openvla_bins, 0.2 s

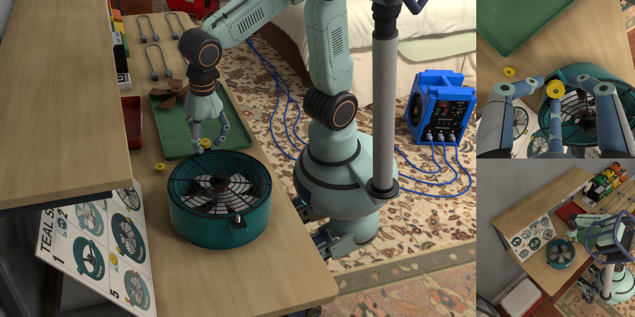R -84 -42 1101, -1 78 63, 68 47 -57, 43, tips 0 -29 147, 26 15 147, -26 15 146. Base. Camera 772, 1 -78 -62

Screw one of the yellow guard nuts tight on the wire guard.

128 128 128 129 58 72 60 128 132 128 124 126 128 131 127 128 128 128 128
